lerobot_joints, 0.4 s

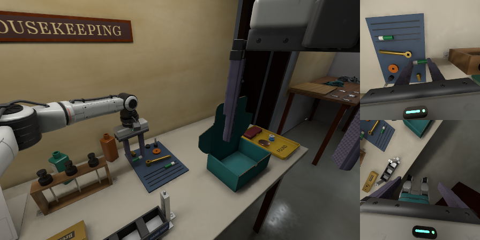R joints 144 9 -106 77 -37 98 -116, 373 -11 393, 0 0 -100, 0 -100 0, 128. L joints 96 53 -105 64 98 -82 -103, 551 444 65, 1 0 -100, -92 40 -1, 49. Torso joints 360. Base. Camera 153 39 519, 80 38 -45, 43 -90 0
{"right_j1.pos": 144.4, "right_j2.pos": 9.1, "right_j3.pos": -105.8, "right_j4.pos": 77.2, "right_j5.pos": -37.0, "right_j6.pos": 98.3, "right_j7.pos": -115.7, "right_grip.pos": 100, "left_j1.pos": 95.9, "left_j2.pos": 52.8, "left_j3.pos": -104.8, "left_j4.pos": 63.9, "left_j5.pos": 97.7, "left_j6.pos": -82.0, "left_j7.pos": -103.4, "left_grip.pos": 38, "t1.pos": 359.8, "forward.pos": 0.0, "left.pos": 0.0, "turn_left.pos": 0.0}

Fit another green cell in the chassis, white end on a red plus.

{"right_j1.pos": 144.4, "right_j2.pos": 9.1, "right_j3.pos": -105.8, "right_j4.pos": 77.4, "right_j5.pos": -37.0, "right_j6.pos": 98.2, "right_j7.pos": -115.7, "right_grip.pos": 100, "left_j1.pos": 105.1, "left_j2.pos": 59.9, "left_j3.pos": -106.2, "left_j4.pos": 74.6, "left_j5.pos": 98.0, "left_j6.pos": -89.1, "left_j7.pos": -83.2, "left_grip.pos": 35, "t1.pos": 360.4, "forward.pos": 0.0, "left.pos": -0.1, "turn_left.pos": 0.0}
